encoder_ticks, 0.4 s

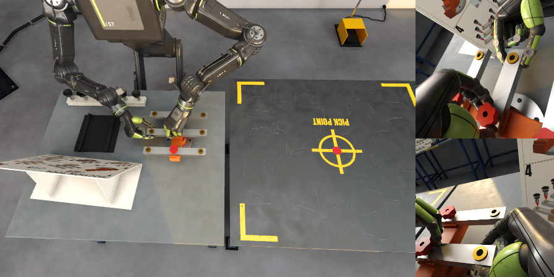R joints 23 20 -57 105 10 -38 91, 431 107 81, 2 84 -54, 100 -2 -1, 14, tips 15 26 124, 15 64 125, 6 45 62, -10 43 56, -22 42 51. L joints 47 65 -63 118 62 -51 11, 427 214 101, 0 1 -100, -75 66 1, 25, tips 14 -27 124, 24 -68 125, 6 -67 125, -9 -40 64, -21 -39 57. Torso joints 412. Base. Camera 897 385 965, -45 -4 -89, -5 100 -3
2305,2274,1394,3241,2167,1620,3078,14,15,26,124,15,64,125,6,45,62,-10,43,56,-22,42,51,2578,2790,1331,3394,2753,1472,2170,25,14,-27,124,24,-68,125,6,-67,125,-9,-40,64,-21,-39,57,412,0,0,2048

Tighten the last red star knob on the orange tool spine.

2305,2273,1394,3241,2166,1619,3079,0,20,62,109,21,34,112,6,45,62,-11,43,55,-21,41,52,2679,2742,1275,3224,3168,1387,1498,11,17,-43,119,23,-57,123,6,-58,122,-9,-40,59,-21,-40,53,412,0,0,2048
